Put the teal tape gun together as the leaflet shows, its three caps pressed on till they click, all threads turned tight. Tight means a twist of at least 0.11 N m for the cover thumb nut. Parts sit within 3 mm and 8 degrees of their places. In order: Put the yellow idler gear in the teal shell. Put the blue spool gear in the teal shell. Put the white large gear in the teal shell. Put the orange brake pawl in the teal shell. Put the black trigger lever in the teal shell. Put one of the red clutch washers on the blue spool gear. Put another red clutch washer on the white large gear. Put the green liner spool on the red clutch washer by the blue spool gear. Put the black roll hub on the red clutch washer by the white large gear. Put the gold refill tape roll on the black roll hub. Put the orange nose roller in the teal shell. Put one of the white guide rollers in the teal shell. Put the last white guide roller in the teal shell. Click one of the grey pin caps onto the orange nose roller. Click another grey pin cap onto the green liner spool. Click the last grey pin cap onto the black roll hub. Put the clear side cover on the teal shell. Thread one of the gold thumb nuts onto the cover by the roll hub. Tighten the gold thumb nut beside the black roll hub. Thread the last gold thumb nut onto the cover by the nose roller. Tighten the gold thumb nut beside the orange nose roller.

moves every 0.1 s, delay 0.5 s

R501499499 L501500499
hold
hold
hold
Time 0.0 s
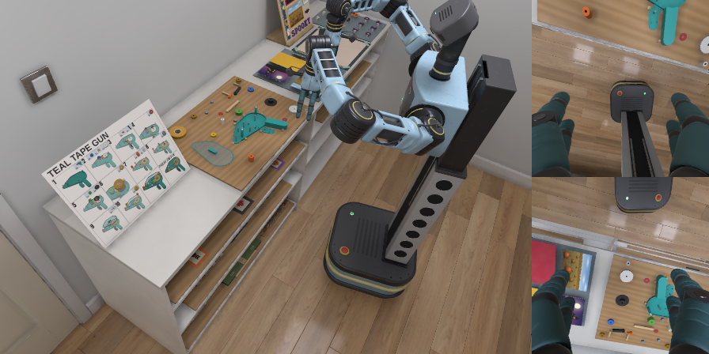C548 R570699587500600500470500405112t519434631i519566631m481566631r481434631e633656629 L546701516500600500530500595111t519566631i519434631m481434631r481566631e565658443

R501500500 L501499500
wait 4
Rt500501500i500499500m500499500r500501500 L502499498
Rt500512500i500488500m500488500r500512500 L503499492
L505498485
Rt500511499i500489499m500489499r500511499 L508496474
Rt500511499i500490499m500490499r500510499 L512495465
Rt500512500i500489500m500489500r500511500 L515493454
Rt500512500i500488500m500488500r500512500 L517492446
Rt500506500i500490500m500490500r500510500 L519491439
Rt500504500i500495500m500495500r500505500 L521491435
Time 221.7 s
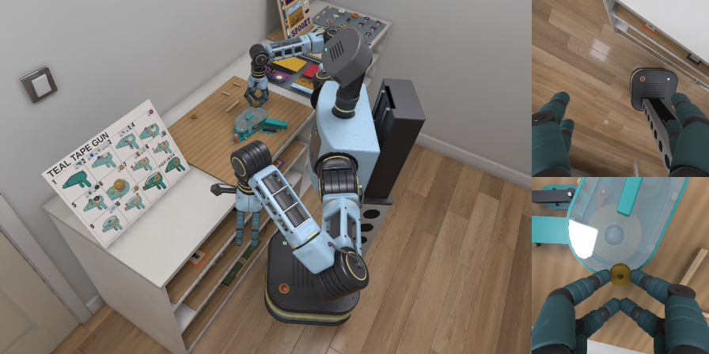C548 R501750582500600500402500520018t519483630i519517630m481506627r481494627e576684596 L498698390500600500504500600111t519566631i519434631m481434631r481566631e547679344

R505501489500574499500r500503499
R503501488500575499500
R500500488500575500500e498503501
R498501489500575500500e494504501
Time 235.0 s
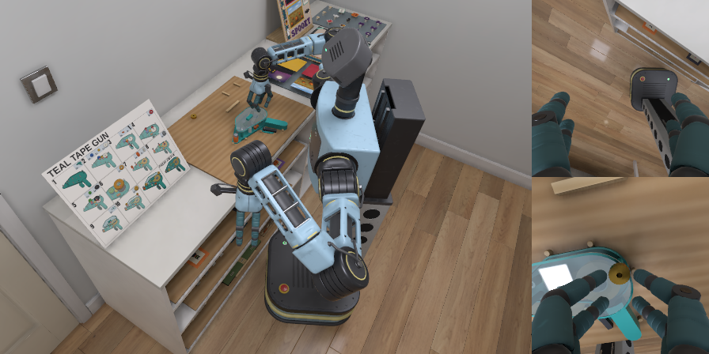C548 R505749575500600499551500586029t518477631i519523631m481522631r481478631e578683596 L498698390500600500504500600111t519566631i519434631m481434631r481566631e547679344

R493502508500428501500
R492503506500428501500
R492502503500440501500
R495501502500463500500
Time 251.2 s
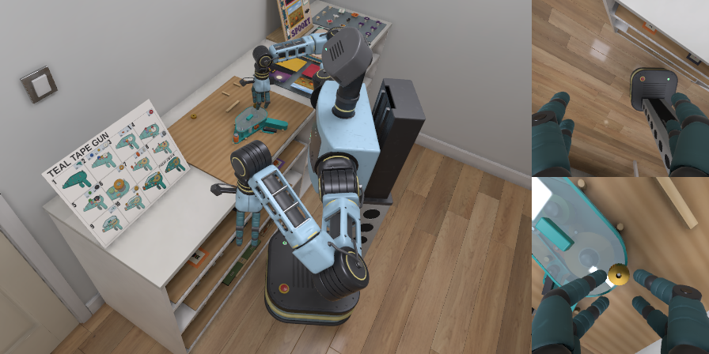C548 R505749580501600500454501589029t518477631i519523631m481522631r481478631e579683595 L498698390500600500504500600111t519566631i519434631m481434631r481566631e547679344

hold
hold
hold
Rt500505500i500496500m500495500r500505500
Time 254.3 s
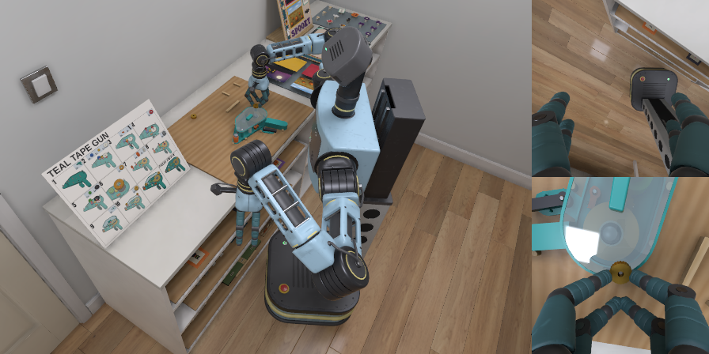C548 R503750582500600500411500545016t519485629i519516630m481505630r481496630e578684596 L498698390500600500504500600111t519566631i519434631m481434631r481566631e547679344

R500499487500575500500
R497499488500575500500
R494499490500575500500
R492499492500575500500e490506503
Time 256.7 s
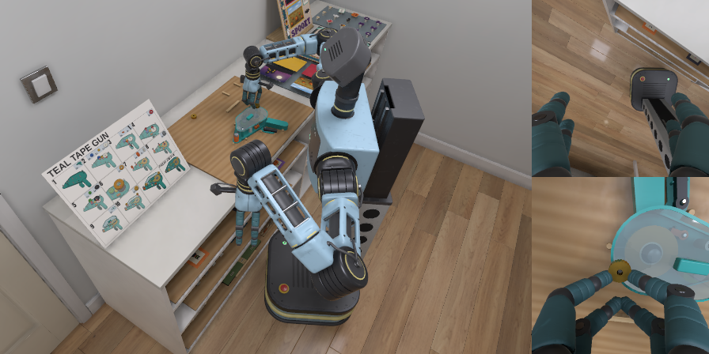C548 R496751580500600500454499411014t518485629i519515629m481505630r481496630e571686597 L498698391500600500504500600111t519566631i519434631m481434631r481566631e547679344

R501499499500500500500t501523489i499466478m500467474
hold
Ri499466478
Ri499466478
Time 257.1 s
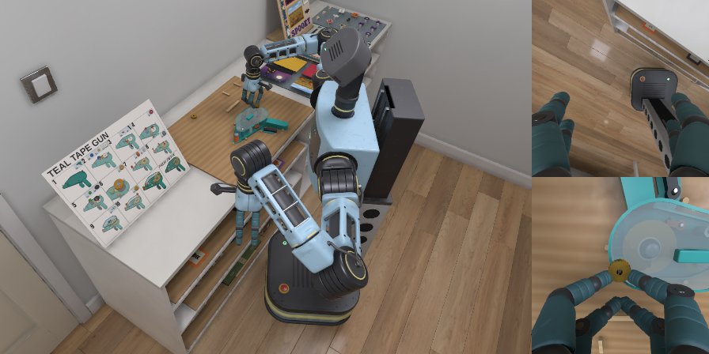C548 R496751580500600500448500414014t518485629i519515629m481505630r481496630e571686597 L498698391500600500504500600111t519566631i519434631m481434631r481566631e547679344

R501499499i499466478
Ri498466478
Rr500533473
Rm500468474
Rm500469474r500532473
R502499499t500512495i500481491m500484489r500516489
R503499498500500499500t499500500i500501500m500503500r500496500
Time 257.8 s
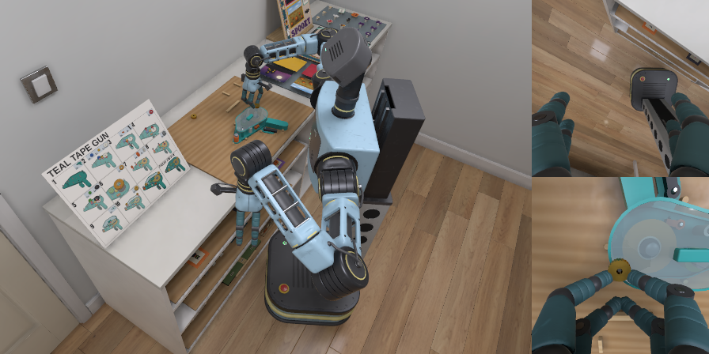C548 R496751580500600500448500414013t518485629i519514629m481506630r481496630e570686597 L498698390500600500504500600111t519566631i519434631m481434631r481566631e547679344

R504499498t500498500i500502500m500506501r500493501
Rt501496500i500504500m500508501r500492501
Rt501492500i500507500m500515501r500485501
Rt501491501i500509501m500514501r500485501
Ri500505501
Rt500501501i500501501
R500498500r500498500
R500493500501498500500
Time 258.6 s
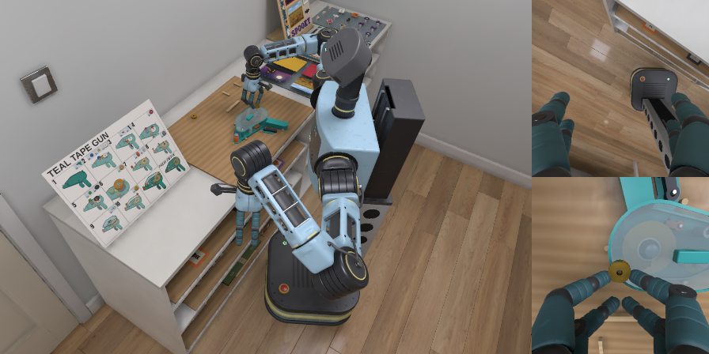C548 R497750580500600500448500415022t518480630i519518630m481512630r481489630e570686597 L498698390500600500504500600111t519566631i519434631m481434631r481566631e547679344

R498488499501494501500
R493486498501484501500
R488488497500473500500m500499500r500501500
R481491496500462500500
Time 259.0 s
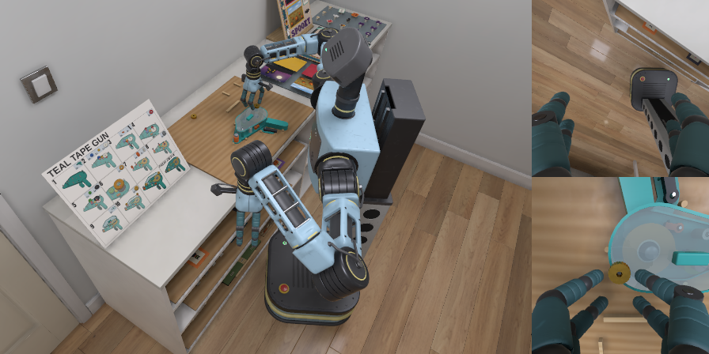C548 R497750580501600500448500414033t519475631i519524631m481524631r481476631e570686597 L498698390500600500504500600111t519566631i519434631m481434631r481566631e547679344

R477493496500453500500t500499500i500501500m500499500
R474494495500447500500m500501500
R474495495500444500500m500501500
R473496494500443500500r500499500
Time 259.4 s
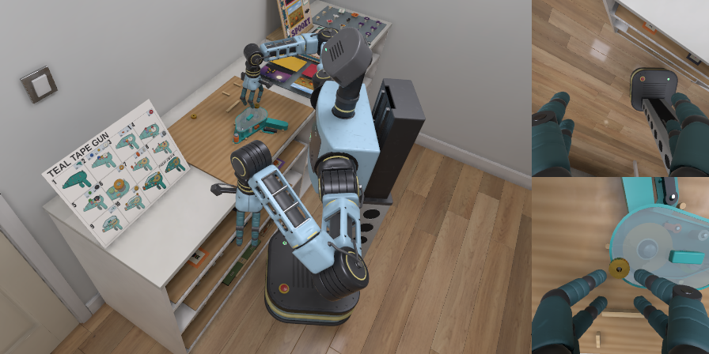C548 R495747580500600501458501409030t518477631i519523631m481524631r481476631e569686597 L498698390500600500504500600111t519566631i519434631m481434631r481566631e547679344

R473497495500443500500
R473498494500443500500
R473498495500443501500
R473499495500443501500
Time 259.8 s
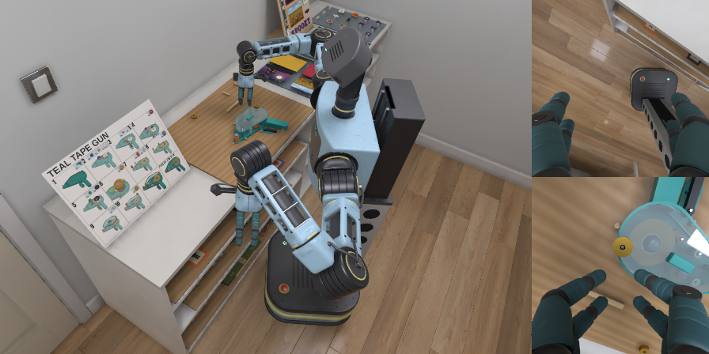C548 R487745578500600500510500401032t518476631i519524631m481524631r481476631e560688598 L498698390500600500504500600111t519566631i519434631m481434631r481566631e547679344

R473499495500443501500e473504494
R473500494500442500500e472504492
R473500494501442501500e471502491
R473501494501442501500
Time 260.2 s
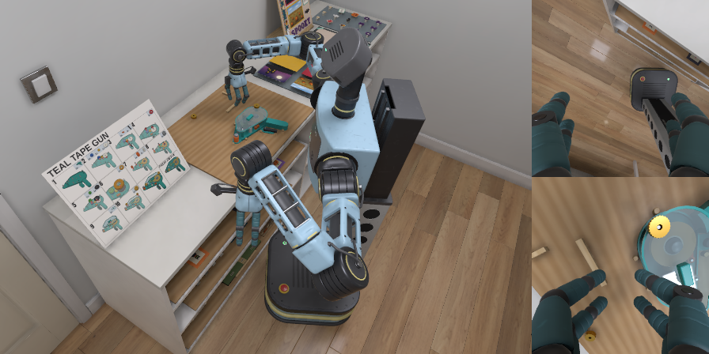C548 R478744577501600500569499428032t518476631i519524631m481524631r481476631e550691597 L498698390500600500504500600111t519566631i519434631m481434631r481566631e547679344

R472501495500443501500
R473502495500443500500
R473503495500443500500
R473504495500442501500
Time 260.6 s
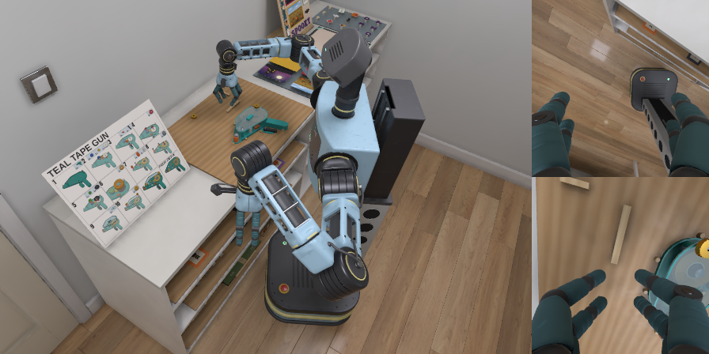C548 R468744575501600500599499487032t518476631i519524631m481524631r481476631e541693594 L498698390500600500504500600111t519566631i519434631m481434631r481566631e547679344

R473504495500442501500
R473505495500443501500
R473506495500443501500
R474508495500445501500
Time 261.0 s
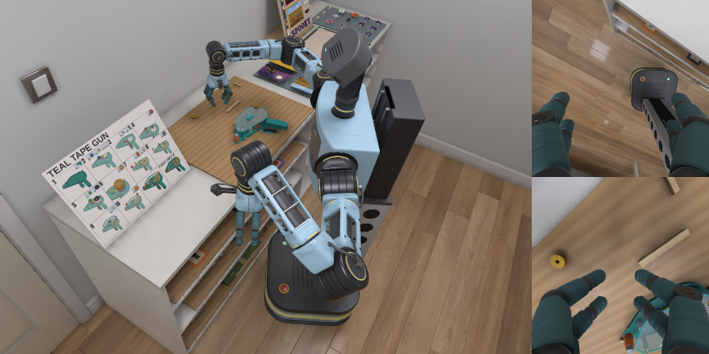C548 R459744573501600500586499551032t518476631i519524631m481524631r481476631e531694590 L498698390500600500504500600111t519566631i519434631m481434631r481566631e547679344

R475509495500448501500
R479510496500456500500
R483511497500464500500
R489512498500474501500
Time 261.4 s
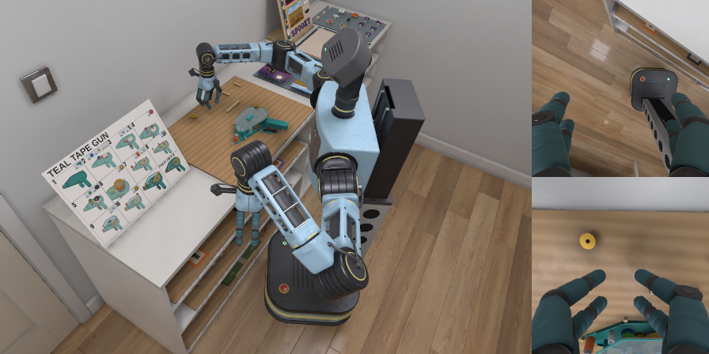C548 R449746572501600500536500593032t518476631i519524631m481524631r481476631e523695585 L498698390500600500504500600111t519566631i519434631m481434631r481566631e547679344

R494512499500483501500
R498508499
hold
hold
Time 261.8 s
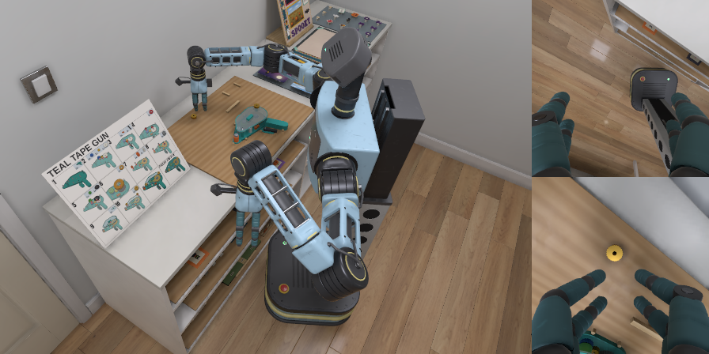C548 R441749570501600500479500598032t518476631i519524631m481524631r481476631e516696579 L498698390500600500504500600111t519566631i519434631m481434631r481566631e547679344

hold
R501507500
R502514500
R502519499
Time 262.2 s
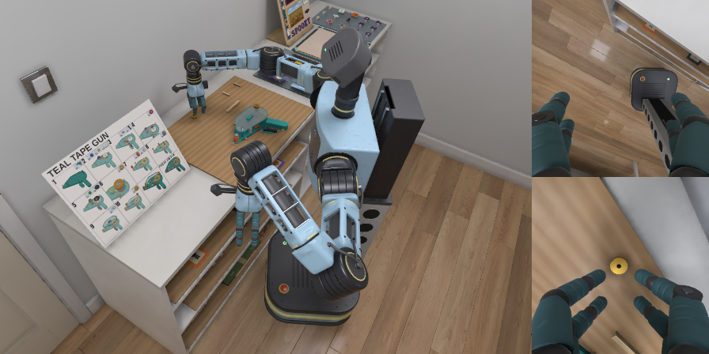C548 R438753570501600500461500592032t518476631i519524631m481524631r481476631e514697578 L498698390500600500504500600111t519566631i519434631m481434631r481566631e547679344

R502518499
R502514500
R502509500
R501505500
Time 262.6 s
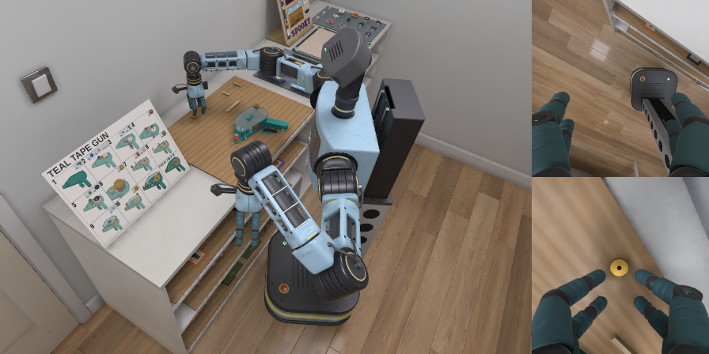C548 R438755570500600500461500592032t518476631i519524631m481524631r481476631e514698578 L498698390500600500504500600111t519566631i519434631m481434631r481566631e547679344

R501502500
hold
Rt500505500i500495500m500495500r500505500
hold
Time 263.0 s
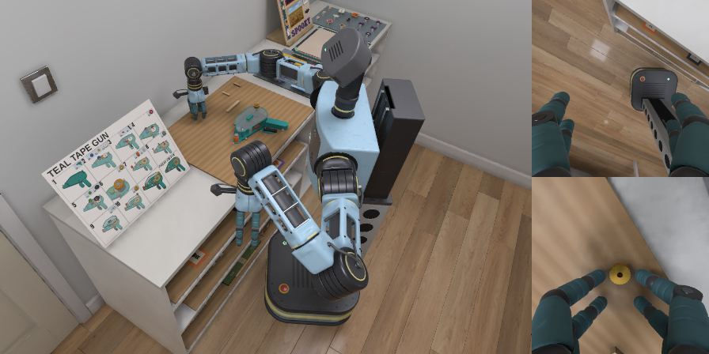C548 R439761570500600500461500592032t518476631i519524631m481524631r481476631e515700578 L498698390500600500504500600111t519566631i519434631m481434631r481566631e547679344

Rt500505500i500495500m500495500r500505500
Rt500505500i500495500m500495500r500506500
Rt500505500i500495500m500495500
Rt500501500i500500499r500506500
Rt500504498i500494498m500495498r500505498
